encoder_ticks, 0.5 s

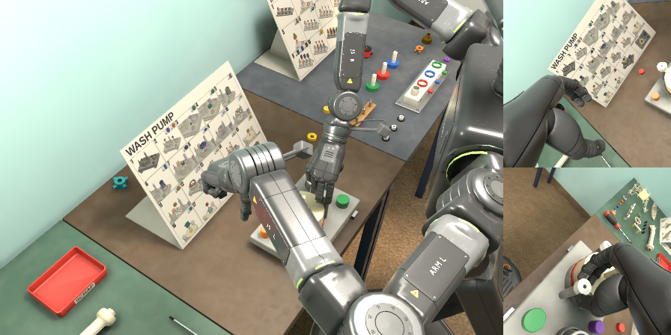R joints 116 11 -147 125 -14 -11 113, 280 1 948, 0 1 -100, 7 100 1, 17, tips 13 30 125, 24 62 126, 6 62 125, -10 43 56, -22 42 51. L joints 111 72 -101 118 96 -58 7, 421 251 1143, 1 0 -100, -77 64 0, 62, tips 15 -8 124, 24 -85 125, 7 -85 125, -10 -41 66, -22 -39 60. Torso joints 386. Base. Camera 170 861 1927, 23 -65 -72, -94 -34 1
3366,2174,377,3475,1886,1923,3329,17,13,30,125,24,62,126,6,62,125,-10,43,56,-22,42,51,3313,2867,901,3387,3137,1385,2122,62,15,-8,124,24,-85,125,7,-85,125,-10,-41,66,-22,-39,60,386,0,0,2048

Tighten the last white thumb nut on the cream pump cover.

3292,2186,467,3575,2242,1541,3283,2,20,46,120,22,55,123,6,58,123,-10,42,56,-21,41,51,3313,2868,901,3386,3138,1385,2121,62,15,-8,124,24,-86,125,7,-85,125,-10,-41,66,-21,-39,60,386,0,0,2048
